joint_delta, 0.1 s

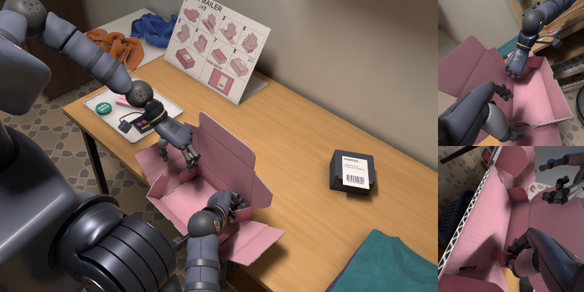R joints -5 23 -28 117 -7 -52 -23, 470 -167 823, 51 -41 -76, 63 78 1, 0, tips 16 38 124, 21 50 124, 4 49 124, -12 50 120, -28 49 109. L joints 99 28 -133 100 -45 15 130, 476 34 908, -2 -8 -100, -17 98 -7, 66, tips 15 -8 125, 23 -88 125, 6 -90 125, -10 -40 65, -21 -40 59. Torso joints 751. Base. Camera -72 -449 1752, 58 37 -73, 57 -82 4

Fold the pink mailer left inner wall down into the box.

R498502503487505509504500t510527488i499491497m501485491r500499499l500500500 L464600558476529579433506t500505500i500498500m500500500r500500501l500500500 B500500500
